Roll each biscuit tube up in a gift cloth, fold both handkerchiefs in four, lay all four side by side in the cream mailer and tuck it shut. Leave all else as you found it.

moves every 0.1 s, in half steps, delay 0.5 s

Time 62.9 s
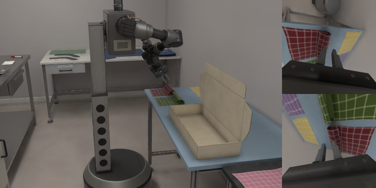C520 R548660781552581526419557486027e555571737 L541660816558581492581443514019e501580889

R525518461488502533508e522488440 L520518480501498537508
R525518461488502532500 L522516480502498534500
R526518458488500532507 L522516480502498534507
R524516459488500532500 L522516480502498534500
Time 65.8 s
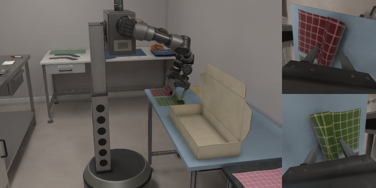C520 R564683752467594495407466484064e563579714 L555683801467594494593534517067e537581830

R500500500500500500497
R500500500
L500500500500500500497
R500500500500500500497
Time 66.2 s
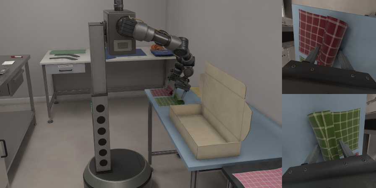C520 R563685751463593494409462484064e562580717 L555685801463593494591538516062e537583827

hold
R500500500500500500497 L500500500500500500497
hold
R500500500500500500497 L499500498500500500497
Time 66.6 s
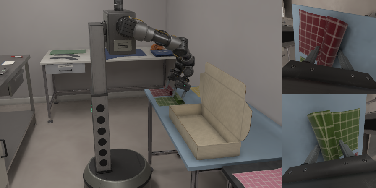C520 R563685751463593494409462484062e562580717 L555685801463593494591538516062e537583826

hold
R498498501500500500497 L500500500500500500497
hold
R500500500500500500497 L500500500500500500497
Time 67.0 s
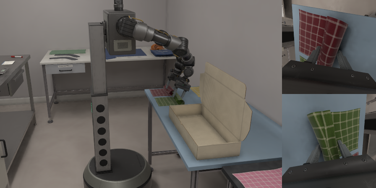C520 R563685751463593494409462484056e561580717 L555685801463593494591538516056e537583826

hold
R500500500500500500497 L500500500500500500497
hold
R500500500500500500497
